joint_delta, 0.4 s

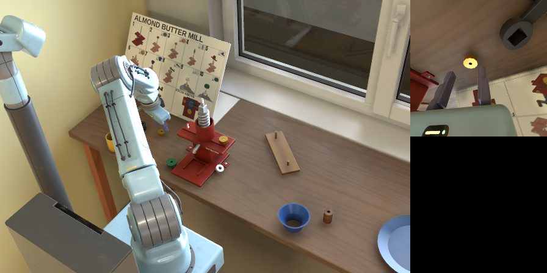R joints -56 60 -22 81 8 46 32, 522 409 50, 12 -4 -99, 25 97 -1, 44. Torso joints 497. Camera -475 -620 1295, 56 46 -68, 58 -81 -7

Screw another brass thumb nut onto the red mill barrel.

R502504501495501498500500
